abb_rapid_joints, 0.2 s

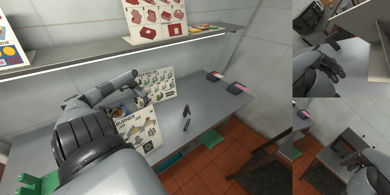R joints 45 99 -13 100 -86 83 -159, 511 -330 586, 0 0 -100, 100 0 0, 96, tips 17 -13 122, 29 106 123, 6 107 125, -18 107 121. L joints -13 63 16 85 99 -79 -73, 398 555 178, -3 0 -100, -58 81 2, 47, tips 17 -15 124, 26 -78 125, 6 -78 125, -13 -40 66. Torso joints 857. Base. Head 54 43. Camera 98 68 767, 43 60 -68, 81 -58 0
T_ROB_R: MoveAbsJ [45.3,99.1,-13.1,100.0,-85.5,82.9,-159.1], vmax, fine, tool0;
T_ROB_R: g_MoveTo 96.0;
T_ROB_R: Set_thumb [16.8,-12.7,121.9];
T_ROB_R: Set_index [29.1,106.0,123.5];
T_ROB_R: Set_middle [5.6,107.0,124.6];
T_ROB_R: Set_ring [-18.0,106.8,121.1];
T_ROB_L: MoveAbsJ [-12.9,62.9,15.7,84.9,98.7,-79.0,-72.9], vmax, fine, tool0;
T_ROB_L: g_MoveTo 46.7;
T_ROB_L: Set_thumb [16.5,-15.1,123.5];
T_ROB_L: Set_index [26.4,-78.2,125.0];
T_ROB_L: Set_middle [5.6,-78.5,124.6];
T_ROB_L: Set_ring [-13.1,-40.0,66.4];
Set_torso [857.2];
Set_base [0.0,0.0,0.0];
Set_head [54.5,42.9];

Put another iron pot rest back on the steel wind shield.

T_ROB_R: MoveAbsJ [44.9,99.4,-12.8,100.0,-85.2,82.7,-159.2], vmax, fine, tool0;
T_ROB_L: MoveAbsJ [-3.6,62.1,9.2,81.6,95.9,-78.3,-71.9], vmax, fine, tool0;
T_ROB_L: Set_thumb [16.9,-14.9,123.5];
T_ROB_L: Set_index [26.1,-78.3,124.9];
T_ROB_L: Set_middle [5.6,-78.6,124.6];
T_ROB_L: Set_ring [-13.2,-40.1,66.1];
Set_base [0.0,0.1,0.0];
